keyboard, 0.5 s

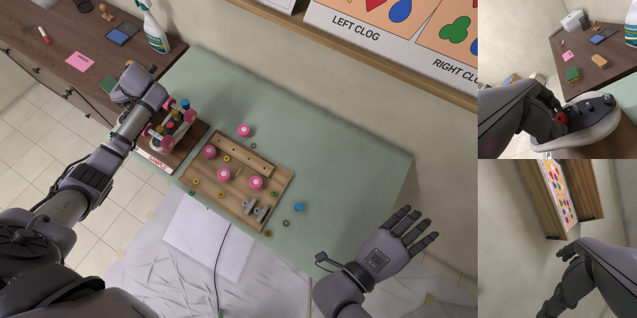R 369 570 44, 82 44 37, 18 -80 57, 96, tips 15 -12 123, 26 105 124, 5 106 125, -16 106 122, -40 102 103. L -378 727 502, 0 100 1, 92 0 -38, 19, tips 15 -30 124, 22 -64 125, 5 -63 125, -12 -43 55, -28 -41 50. Base. Head 33 69. Camera 869, 0 93 36, 100 0 0

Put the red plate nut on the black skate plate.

L> d1 f1 w2 e49 x15 thumb 2 -3 -1 index 0 1 -1
